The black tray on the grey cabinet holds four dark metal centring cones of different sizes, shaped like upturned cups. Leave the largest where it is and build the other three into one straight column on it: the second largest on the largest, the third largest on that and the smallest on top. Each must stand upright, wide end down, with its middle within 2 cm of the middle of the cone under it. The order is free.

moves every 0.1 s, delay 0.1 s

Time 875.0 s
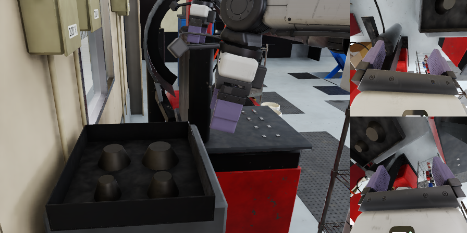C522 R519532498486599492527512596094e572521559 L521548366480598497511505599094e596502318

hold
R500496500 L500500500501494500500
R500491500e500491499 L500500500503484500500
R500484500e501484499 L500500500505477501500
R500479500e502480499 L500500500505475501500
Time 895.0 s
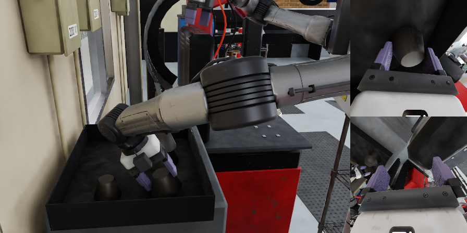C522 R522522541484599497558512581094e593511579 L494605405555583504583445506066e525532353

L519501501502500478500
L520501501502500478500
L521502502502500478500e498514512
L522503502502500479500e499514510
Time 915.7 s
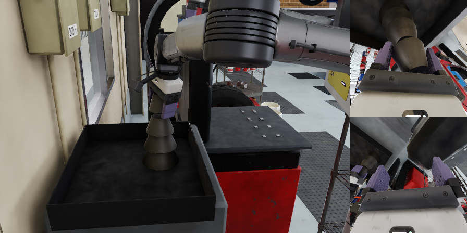C522 R522522541484599497558511581094e593510579 L491574444484596523446472580067e525511359

L499509499500500500516
L500505500
L500502500
hold
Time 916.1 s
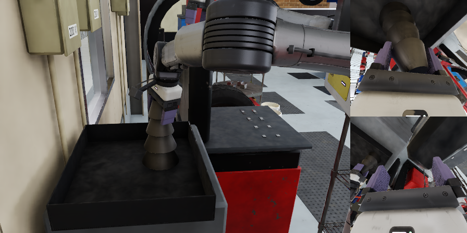C522 R522522541484599497558511581094e593510579 L490578444484596523446472580076e525513359

hold
hold
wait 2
L502490497
L504479494
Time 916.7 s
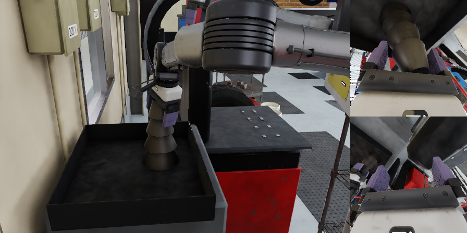C522 R522522541484599497558511581094e593510579 L491577444485596523446473580083e525512358

L507465489
L510458484
L512456482e515477478
L512459482
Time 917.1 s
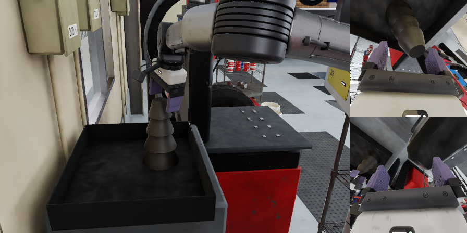C522 R522522541484599497558512581094e593510579 L495561438484596523446472580083e529505351

L511466485
L508474489
L504486494
hold
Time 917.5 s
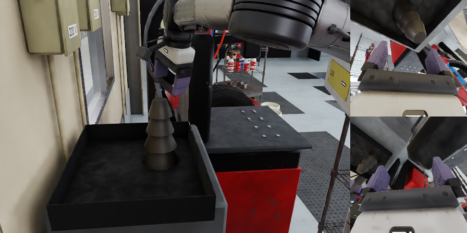C522 R522522541484599497558512581094e593510579 L498550433484596523446472580083e533500346

hold
hold
hold
hold
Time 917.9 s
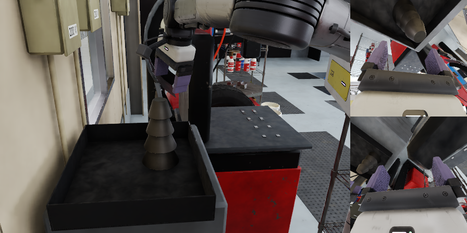C522 R522522541484599497558511581094e593510579 L498550433484596523446472580083e533500346

hold
hold
hold
hold
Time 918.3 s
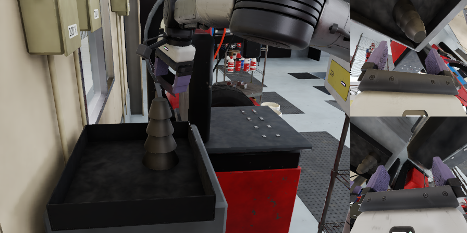C522 R522522541484599497558511581094e593510579 L498550433484596523446473580083e533500346

done
